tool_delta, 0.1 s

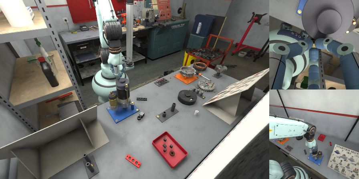R -103 402 602, 0 100 0, -87 0 -49, 5, tips 0 -11 146, 9 5 146, -10 5 146. Base. Camera 658, -1 65 76, 100 1 0

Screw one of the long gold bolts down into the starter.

R501500502500500555495t500506497i494498497m507497497 B500500500
